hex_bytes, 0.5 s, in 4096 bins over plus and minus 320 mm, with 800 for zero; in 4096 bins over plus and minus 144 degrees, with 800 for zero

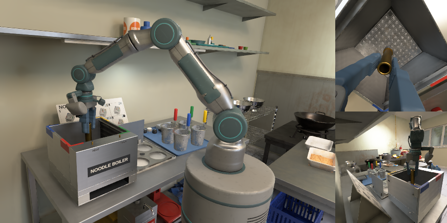R -337 367 925, 0 100 1, -24 1 -97, 26. Base. Camera 602, 2 27 96, 100 -6 0

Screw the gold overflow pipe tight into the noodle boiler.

7C37D4805801806B72FBF800800800
